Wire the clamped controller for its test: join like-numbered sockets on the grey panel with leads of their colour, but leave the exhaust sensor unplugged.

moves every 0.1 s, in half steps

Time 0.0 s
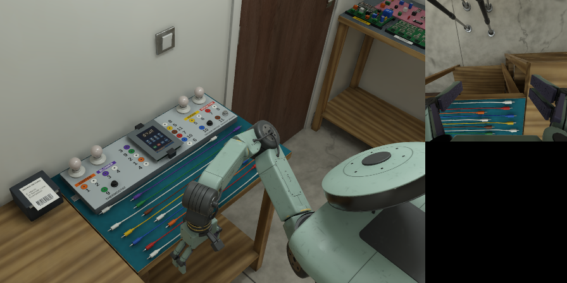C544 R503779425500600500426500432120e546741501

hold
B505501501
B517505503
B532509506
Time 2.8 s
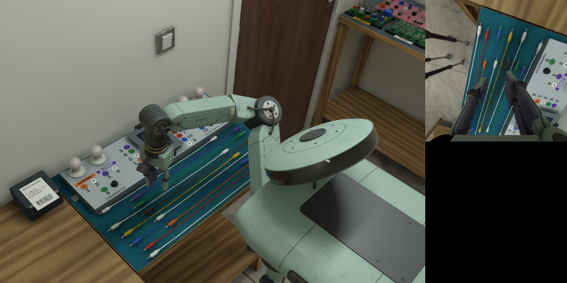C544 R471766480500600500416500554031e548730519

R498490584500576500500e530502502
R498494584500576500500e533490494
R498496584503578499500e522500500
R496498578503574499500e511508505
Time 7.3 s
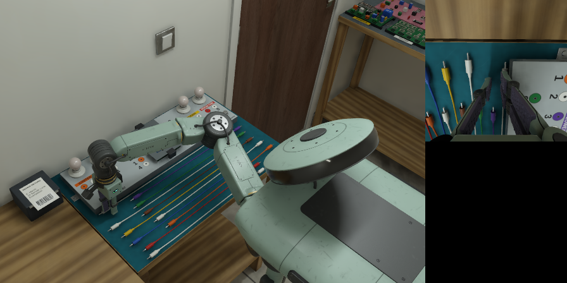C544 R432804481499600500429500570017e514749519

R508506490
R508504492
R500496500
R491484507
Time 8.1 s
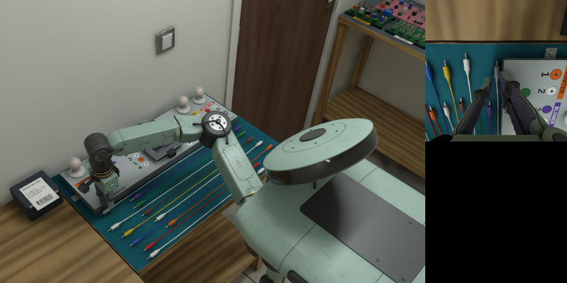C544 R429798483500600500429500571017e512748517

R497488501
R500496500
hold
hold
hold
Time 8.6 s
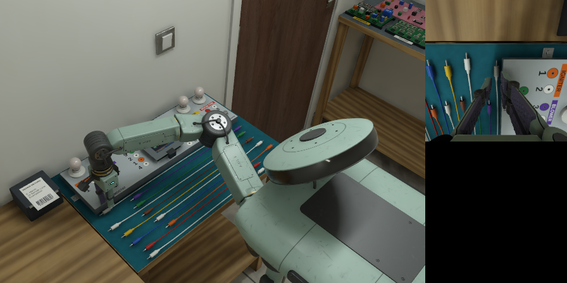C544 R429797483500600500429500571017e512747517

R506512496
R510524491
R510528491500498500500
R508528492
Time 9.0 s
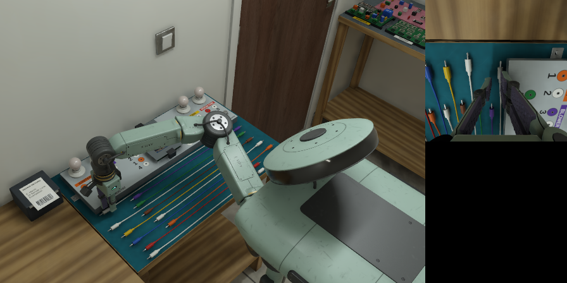C544 R431802482500600500429500570017e513748518

R503522497
R503512499
R503506497
R507506494
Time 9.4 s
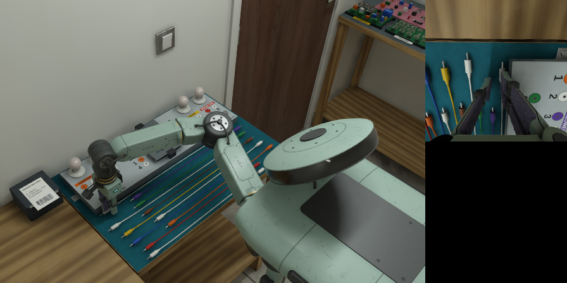C544 R432804481499600500429499570017e514749519

R510506491
R511506489
R510506491
R510506491
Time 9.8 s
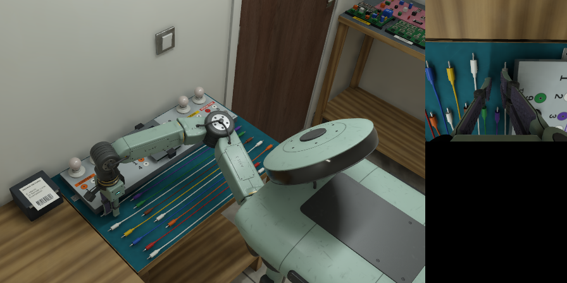C544 R434804479499600500429499570017e515749519

R510506491
R507504494
R499494502
R492484508
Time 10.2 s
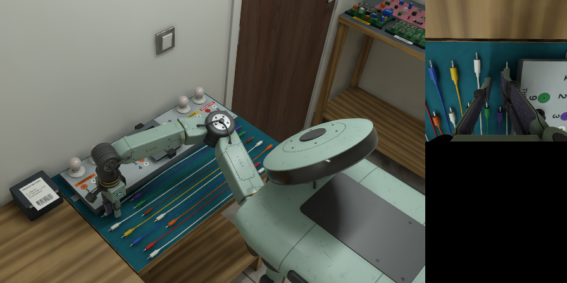C544 R434803479500600500429500570017e515749519

R483476515
R479476519
R485480515
R493484506500502500500
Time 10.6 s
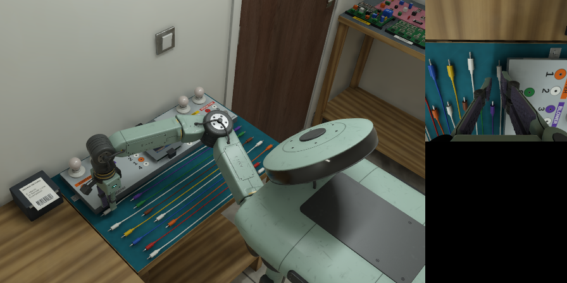C544 R431798482500600500429500570017e514747518

R498490499
R500494500
R500498500
hold
hold
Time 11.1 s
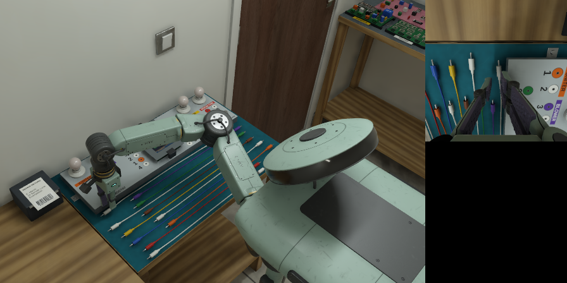C544 R431797482500600500429500571017e513746517

R503514499
R503526497500498500500
R503530499
R503524499
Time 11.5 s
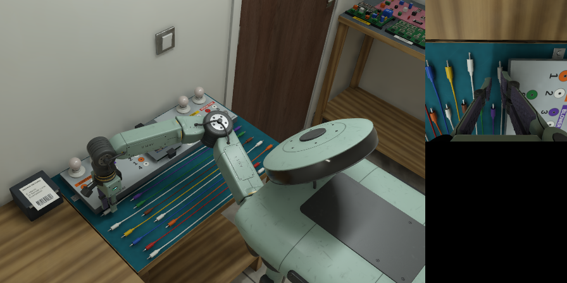C544 R431802481500600500429500570017e514748518

R503518499
R501512498
R503506497
R505506493
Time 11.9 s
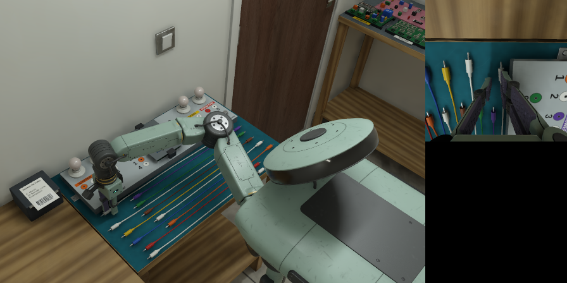C544 R432804481500600500429500570017e514749519

R508506490
R511506489
R511506489
R509506489
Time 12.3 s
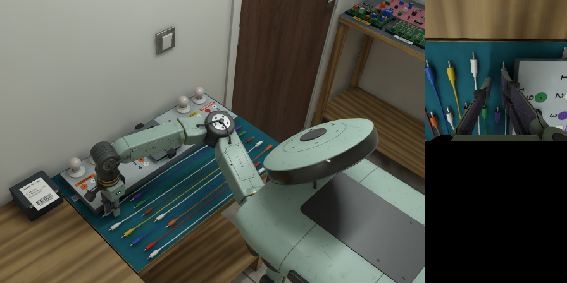C544 R434804479499600500429499570017e515749519

R509506489
R506506492
R498496499499498497500
R491486507499496497500
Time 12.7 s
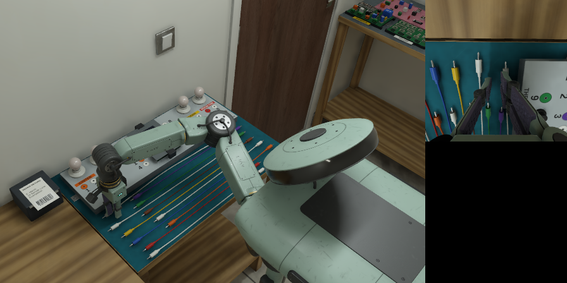C544 R435804478500600500428500570017e515749519

R483478515500494500500
R481474520500492500500
R486478514
R494484504
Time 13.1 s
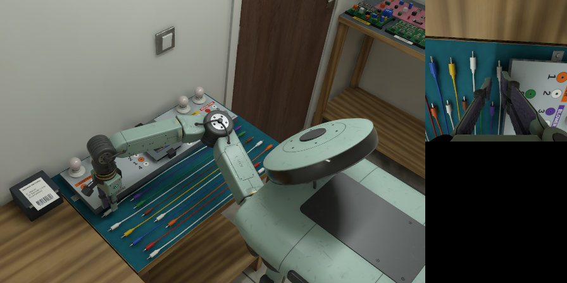C544 R432799481500600500425500567017e514747518

R500490500
hold
hold
hold
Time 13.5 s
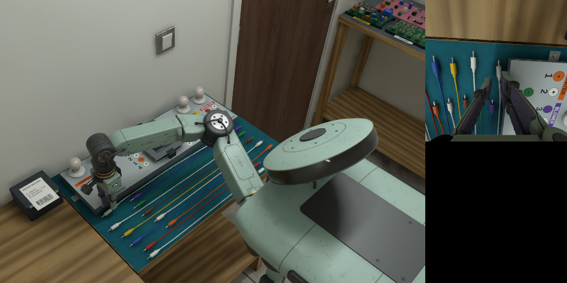C544 R432797481500600500425500567017e514747518

R500510500500502500500
R499522502500504500500
R498530504500506500500
R497530501500506500500
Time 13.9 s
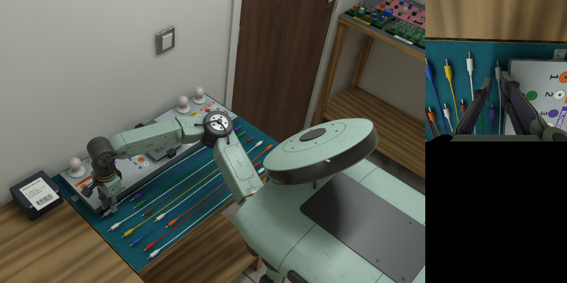C544 R431802482500600500428500569017e514748518

R498524499500504500500
R500520500
R499514502
R502512501500500500492
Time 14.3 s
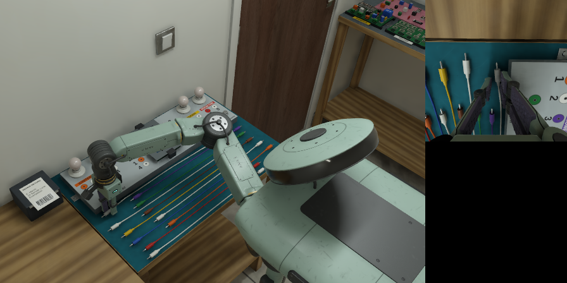C544 R431805482500600500429500570017e513750519

hold
hold
hold
R503506497
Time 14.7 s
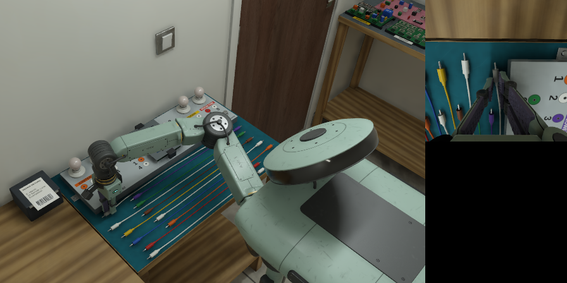C544 R431805482499600500429499570010e514750519

R503494497499500497500
R503476497499502497500
R501450498501508498500
R502432496503514497500
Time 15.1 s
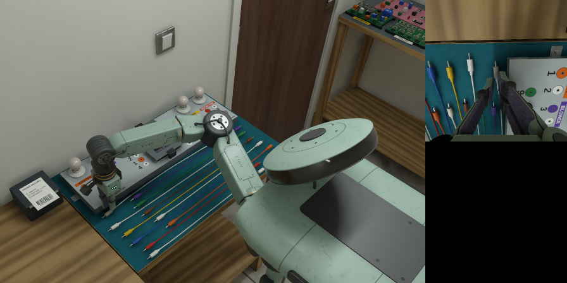C544 R431798481500600501432500573009e514747518

R504440491504526495500
R505460489505538493500
R505478487504546491500
R506490485505552489500
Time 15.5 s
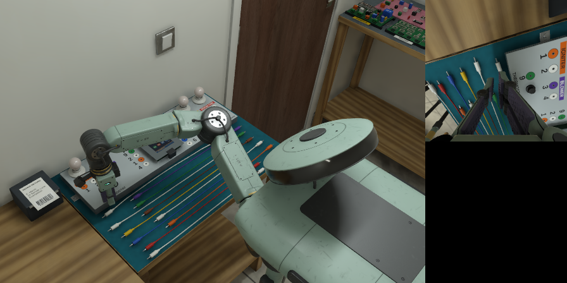C544 R433790479507600503456500590009e511739513

R504500484505552489500
R504502484505552489500
R506502485503552488500
R506500485501552487500
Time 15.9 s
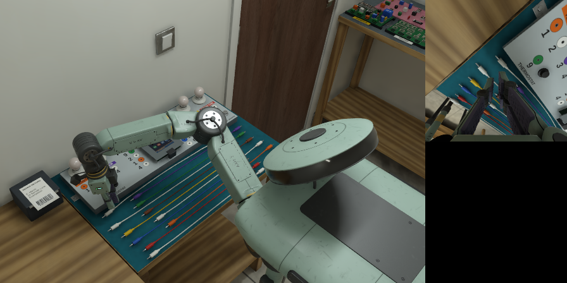C544 R434790475516599501494500600009e508736509

R504500484499554487500
R504502484498554488500
R504502484498552488500e492518503
R505502487496554488500e492528510
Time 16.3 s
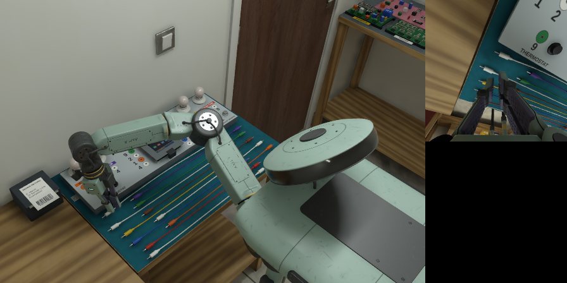C544 R435790472524597492534500594009e505736508

R502504490496554490500
R499508491495550491500
R494514498495544491500
R489524506494536493500
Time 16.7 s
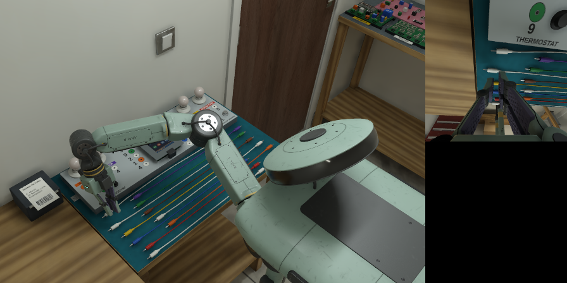C544 R434792471525595481562500579009e505739509

R484530513495522496500
R482532516498510499500
R486526514500504500500
R490518509
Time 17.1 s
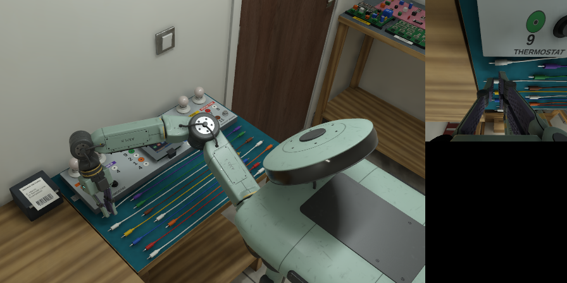C544 R431798474525594476570500571009e504743510

R496508505
hold
R500500500
hold
R500498500500500500508
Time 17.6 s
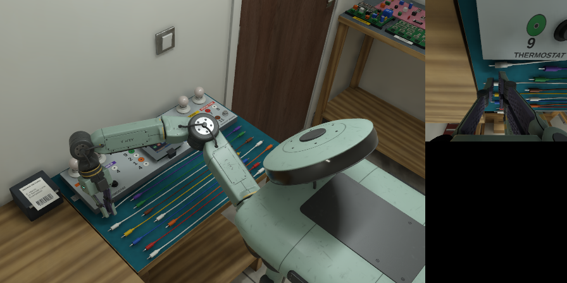C544 R430799474525594476570500571009e503744510

R500490500500498500500
R500480500502494501500
R499480502503478503500
R500486504504462506500
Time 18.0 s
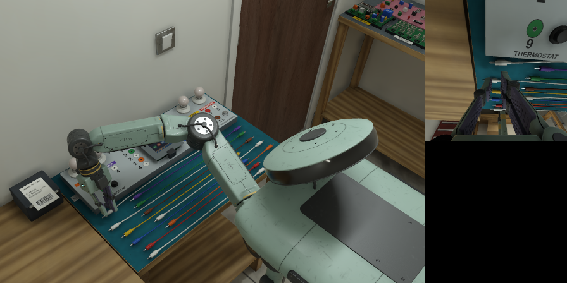C544 R430796475525594479565500576017e503742509

R501492507505452509500
R503498508506448511500
R503502508504446510500
R501502507504446510500
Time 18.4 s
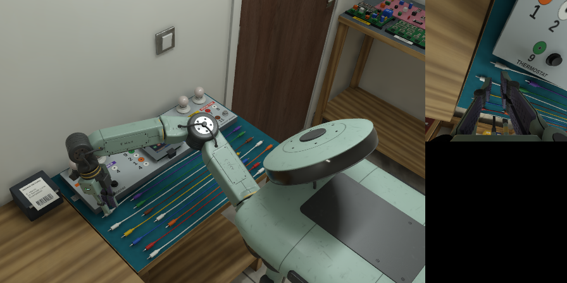C544 R431795476523597493527500596017e502742509

R501500507502446512500
R503500508502446512500
R503502508500448511500
R501502507498448510500
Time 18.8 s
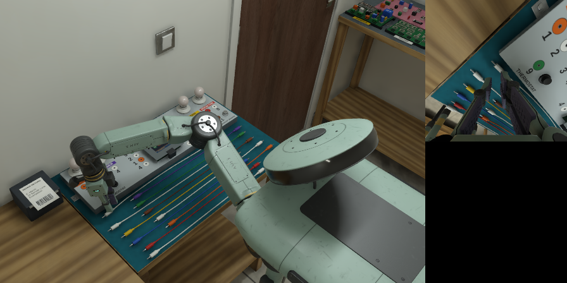C544 R431796478516599502487500599017e505742511

R501502509497448512500
R501502509497446512500
R501502509495446511500
R501502509494446508500
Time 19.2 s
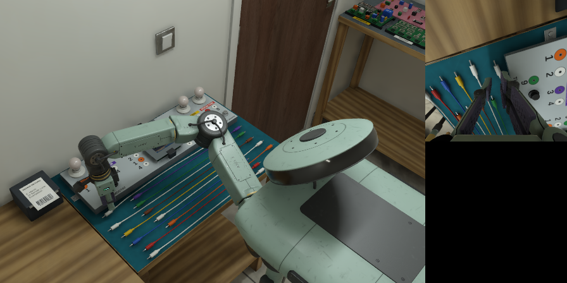C544 R431796480506600503449500586017e509745514

R500502511494448508500
R499502508494454508500
R500500506495466507500
R501500503497478503500
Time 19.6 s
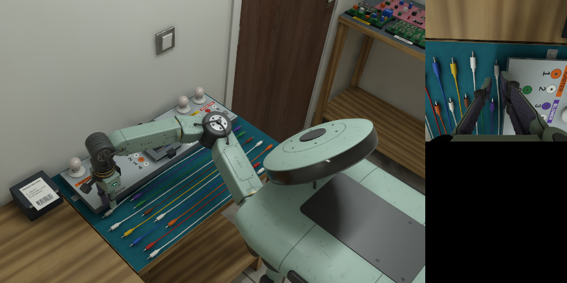C544 R431796481500600501427500568017e512749518

R499500502497488501500
hold
hold
hold
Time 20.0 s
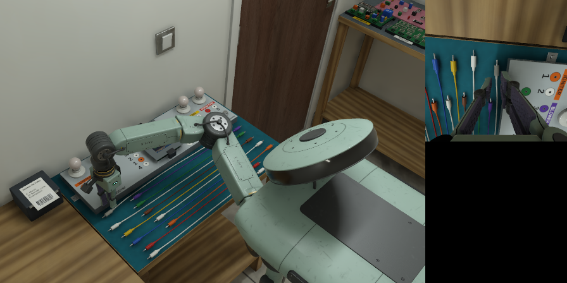C544 R431796482500600500423500564017e513749518

R500512500500504500500
R500524500500506500500
R500534500500508500500
R501536498500508500500
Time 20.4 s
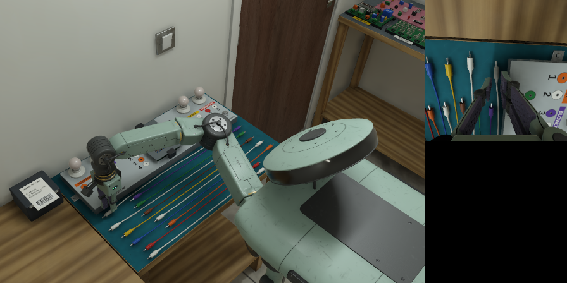C544 R431802482500600500427500568017e513751519

R499528497
R498520499500502500500
R500514500
R500510500
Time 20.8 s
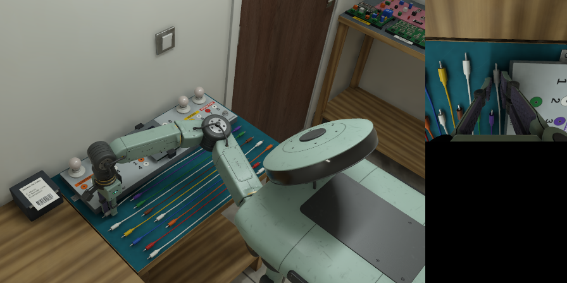C544 R431806481500600500428500569017e513753519

hold
hold
R500500500500500500492
hold
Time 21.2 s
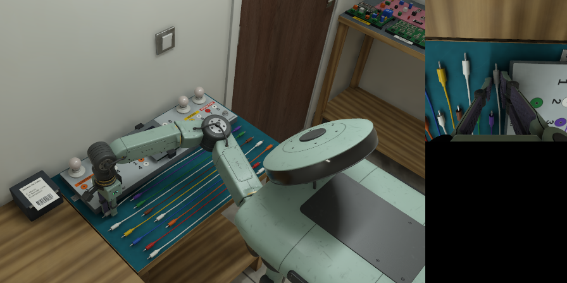C544 R431806481500600500428500569014e513754519

hold
hold
hold
hold
R500484500
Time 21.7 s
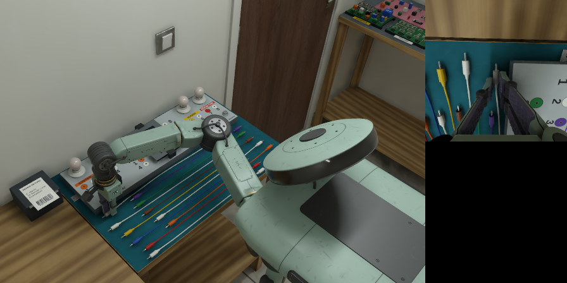C544 R431806481500600500428500569011e513754519

R500466500500502500500
R502446496501508498500
R502436494503516497500
R504440491504528495500
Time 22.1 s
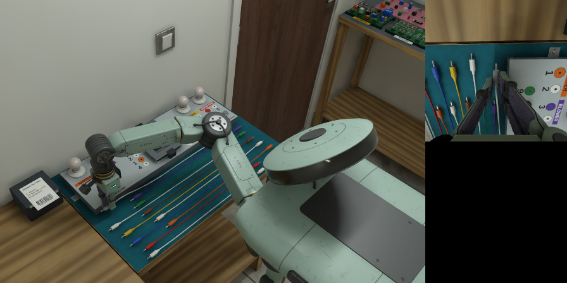C544 R431796481501600501432500573011e512748517

R505458489505538493500
R505478487506546492500
R506492485506552490500
R506500485505552489500
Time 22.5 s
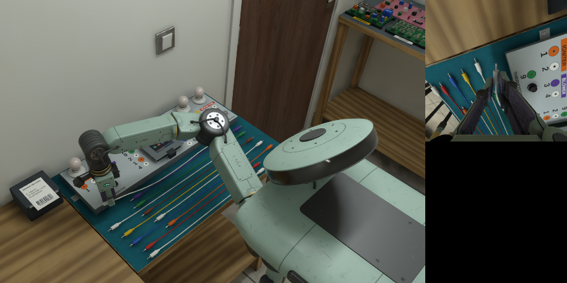C544 R433790478508600503460500592011e509741513

R506500485503552488500
R505500487503552488500
R504500484501554487500
R504502484500552489500
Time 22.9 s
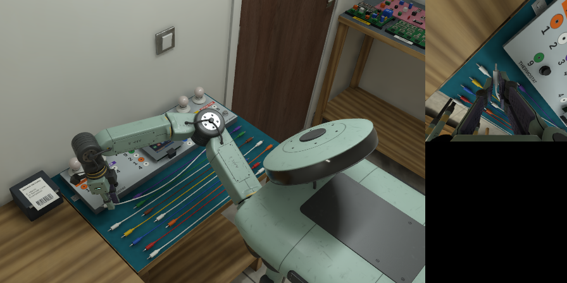C544 R434790475518598500499500600011e506738510

R504502484498554488500
R505502487496554488500
R505502489496554488500
R503504488496552490500
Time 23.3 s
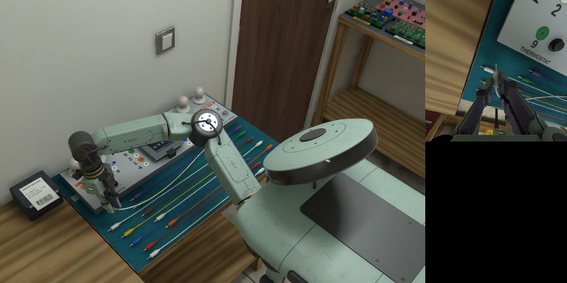C544 R435790472524596490538500592011e505738508

R500506489495550491500
R494514498495544491500
R489522506494534493500
R484530513495524496500
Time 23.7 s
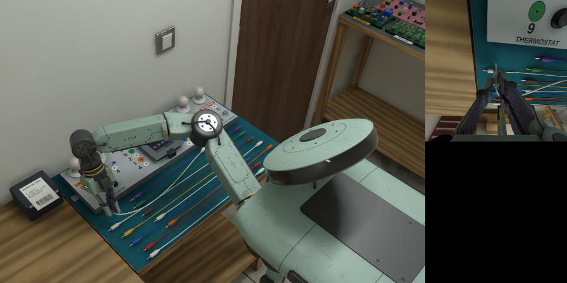C544 R434793471525594478566500575011e505739509

R482532516498512499500
R486526514500504500500
R489520511
hold
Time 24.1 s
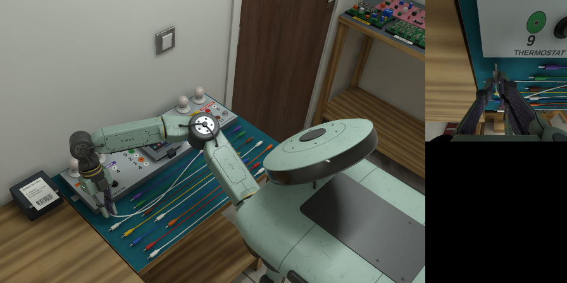C544 R431799474525594476570500571011e503743510

R497502501
hold
hold
R493500506502500501500
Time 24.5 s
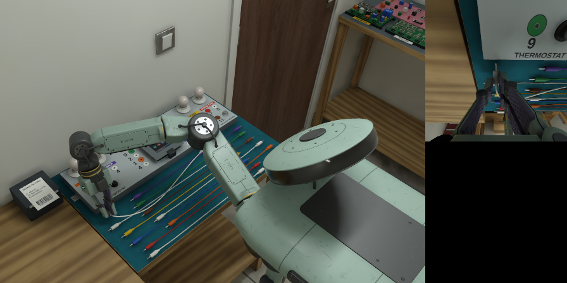C544 R430799474524594476570500571011e503743510

R488498512503500503500
R489494511508500508500
R492488508512500514500
R493486506515500517500e517486505
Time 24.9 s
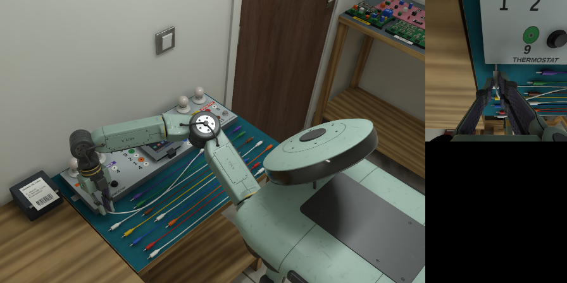C544 R428798476518597482570500571012e504741510

R492486510516500518500e517500511
R490490513518500518500e514510514
R488492514518502518500e512512514
R488494512515502515507e510506508
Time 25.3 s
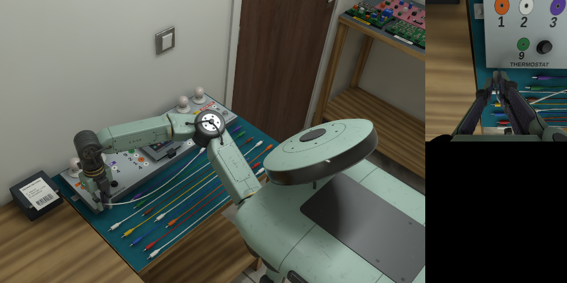C544 R426795478505600494570500571012e507742512

R492496510512500512500e508506508
R492500508511500511500e506508507
R493498506508500508490e504508506
R497484503505500504500
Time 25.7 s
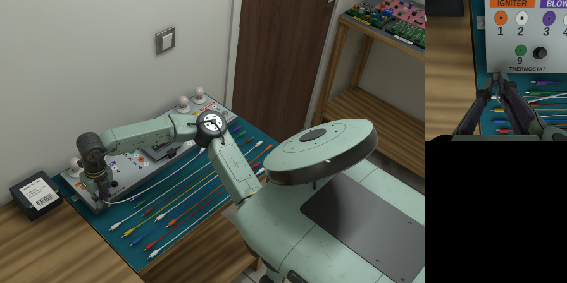C544 R425795479500600500570500571012e508744513

R500464500
R502434501
R501414507500498500500
R501416529497492497500
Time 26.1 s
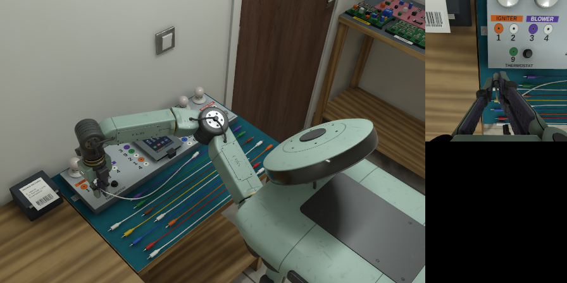C544 R425782480499600501570500572011e509738511

R503430555496482494500
R507462583494472493500
R509488603495466491500
R509502614494464489500
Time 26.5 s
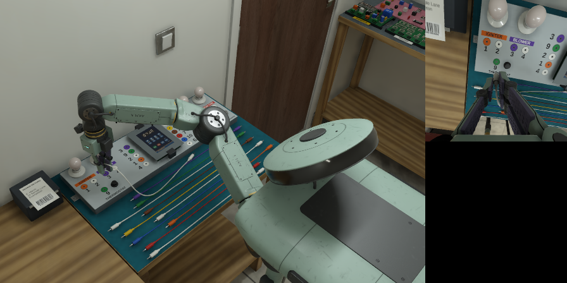C544 R426772497503600497555500583011e510738511

R509506614496464490500
R508518605498466490500
R506534589499470491500
R503552560500480494500
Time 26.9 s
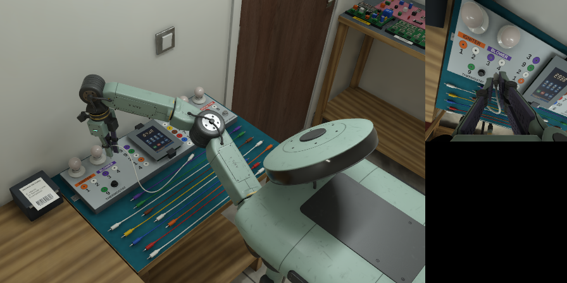C544 R428777520512599496532500595011e507742512

R501564533502490496500
R502554516501496498500
R500536504
R501518498
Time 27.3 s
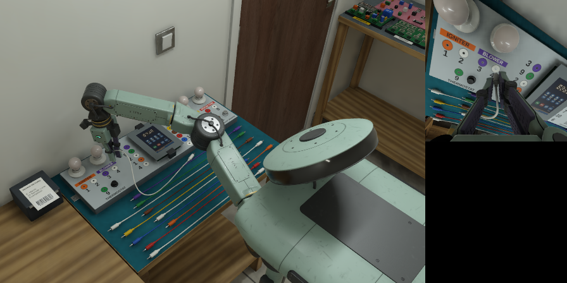C544 R429787524514599496529500596011e507747514

hold
R500500500
hold
hold
hold
